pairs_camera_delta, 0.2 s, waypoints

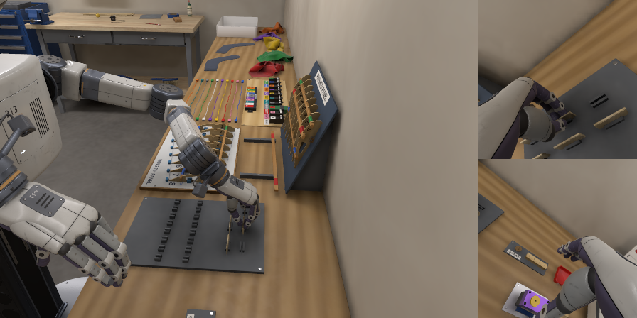R -221 145 481, -1 85 53, 100 4 -6, 96, tips 15 -12 123, 21 106 124, 4 106 125, -13 107 122, -28 104 102. L 13 166 897, 4 85 53, -100 0 8, 0, tips 15 -39 125, 24 -54 126, 6 -54 126, -10 -41 66, -21 -39 60. Base. Camera 646, 1 -84 -54

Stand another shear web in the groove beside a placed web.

R: position x=+0 y=+0 z=+0 | L: position x=+0 y=-2 z=-1 grip=-1 thumb thumb_x=+2 thumb_y=-16 thumb_z=-6 index index_x=-1 index_y=+5 index_z=-3 middle middle_x=-1 middle_y=+6 middle_z=-4 ring ring_x=+0 ring_y=+0 ring_z=-2 little little_x=+0 little_y=+0 little_z=-2 | base forward=+0 left=+0 turn_left=+0.0
